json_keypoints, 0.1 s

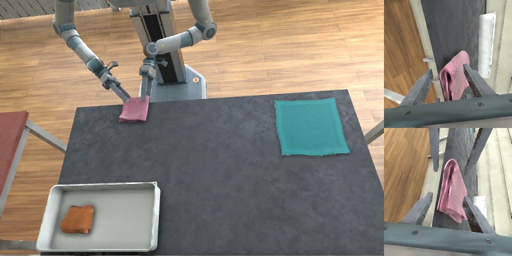R 451 -107 13, 67 65 -37, 49 0 87, 74. L 451 -13 13, 86 -17 -47, 48 0 88, 74. Base. Camera 1167 357 1056, -45 -11 -89, 0 99 -12
{"right": {"points": [370.7, -184.1, 57.7, 428.0, -106.5, -27.7, 473.4, -106.5, 54.1]}, "left": {"points": [347.2, 8.2, 70.3, 473.5, -12.8, 54.9, 428.1, -12.6, -27.9]}, "base": [0.0, 0.0, 0.000]}

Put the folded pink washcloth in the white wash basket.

{"right": {"points": [370.4, -183.9, 57.9, 429.6, -106.4, -24.0, 471.1, -106.3, 50.8]}, "left": {"points": [347.0, 8.3, 70.5, 471.4, -12.7, 51.5, 429.8, -12.5, -24.3]}, "base": [0.1, -0.1, 0.000]}
